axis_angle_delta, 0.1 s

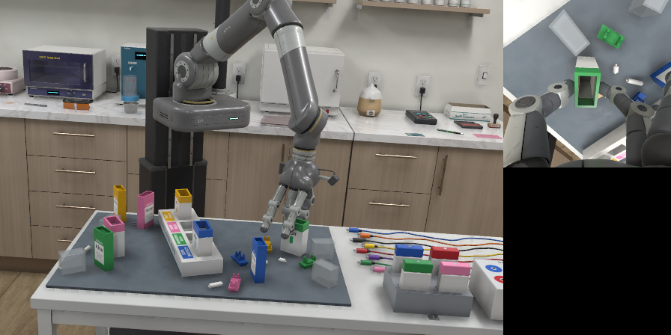R 644 19 101, 2 -4 -100, 44 -90 5, 31, tips 0 -29 176, 30 117 163, 0 25 178, -30 117 163. Base. Camera 1775 -869 697, -80 52 -30, 53 85 6

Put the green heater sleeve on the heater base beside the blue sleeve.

position: -0.1 -0.3 2.4; rotation: -0.01 0.01 -1.00 0.5; gripper: 1.5; thumb: 0.0 1.2 -0.4; index: 0.0 -0.8 0.6; middle: 0.0 -1.7 -0.6; ring: 0.0 -0.8 0.6
base: 0.0 0.0 0.0
